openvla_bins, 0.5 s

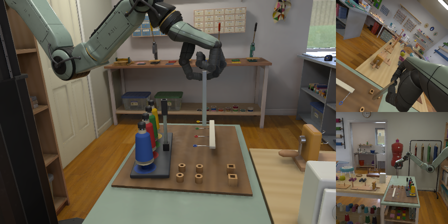R 102 -84 655, 14 95 29, 97 -7 -23, 1, tips 22 41 128, 25 67 130, 8 54 76, -14 51 68. Camera 1282, -4 -95 -31

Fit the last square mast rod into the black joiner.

72 73 170 127 119 124 0 128 128 128 128 128 128 128 128 128 128 128 128
